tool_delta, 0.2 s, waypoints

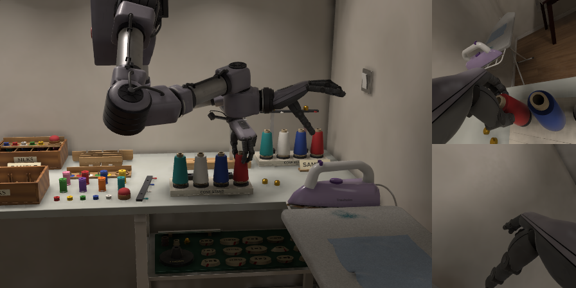R 277 285 1359, 82 57 -10, 57 -81 10, 96, tips 15 -12 123, 26 105 124, 5 106 125, -16 106 122, -40 102 103. L 94 575 1916, 0 100 -1, -58 1 81, 36, tips 15 -19 124, 23 -70 126, 5 -71 125, -12 -42 56, -28 -39 51. Base. Camera 704, 0 26 96, 100 -1 0

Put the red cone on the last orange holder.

R500500500500500500500t500500500i500500500r500500500 L500500502500500500485t501481496i499510498m500510497r500501500l500500500 B500500500
